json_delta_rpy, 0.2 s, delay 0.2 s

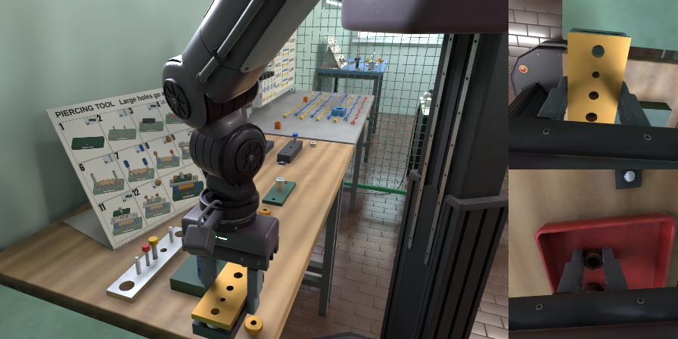R 310 -677 19, 0 0 -100, 84 -55 0, 21. L 380 200 88, 0 0 -100, 85 -53 0, 50. Base. Camera 422 571 427, -17 -90 -39, -98 19 0

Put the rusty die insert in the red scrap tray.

{"right": {"grip": 0.30}, "left": {"grip": 0.36}}
